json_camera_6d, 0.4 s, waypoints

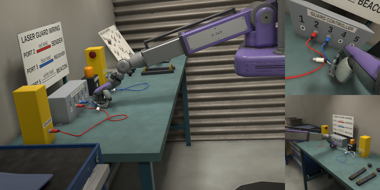R -194 66 1673, -1 100 -2, -93 0 36, 0, tips 18 42 104, 20 54 103, 6 36 86, -8 31 79, -18 32 71. Base. Camera 527, -11 -95 -29
{"arm": {"position": [-0.194, 0.066, 1.673], "rotation": [-0.355, -0.019, -0.935, -0.935, 0.001, 0.355], "gripper": 0.000, "thumb": [0.018, 0.042, 0.104], "index": [0.020, 0.054, 0.103], "middle": [0.006, 0.036, 0.086], "ring": [-0.008, 0.031, 0.079], "little": [-0.018, 0.032, 0.071]}, "base": [0.000, 0.000, 0.000]}

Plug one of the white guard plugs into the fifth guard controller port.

{"arm": {"position": [-0.186, 0.050, 1.660], "rotation": [-0.355, -0.019, -0.935, -0.935, 0.002, 0.355], "gripper": 0.000, "thumb": [0.018, 0.047, 0.100], "index": [0.021, 0.046, 0.098], "middle": [0.006, 0.035, 0.083], "ring": [-0.008, 0.030, 0.075], "little": [-0.017, 0.032, 0.067]}, "base": [0.000, 0.000, 0.000]}
